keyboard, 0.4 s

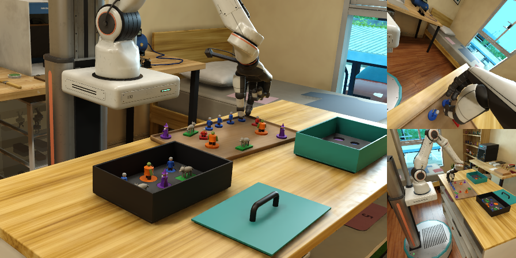R 189 423 1542, 1 100 4, 35 -4 94, 22, tips 21 45 176, 34 88 178, 9 89 178, -14 57 94, -30 55 84. Base. Camera 1314, 2 31 95, 100 -6 0

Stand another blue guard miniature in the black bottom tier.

> f1 s2 x2 thumb 0 3 0 index 0 -3 0 middle 0 -3 0
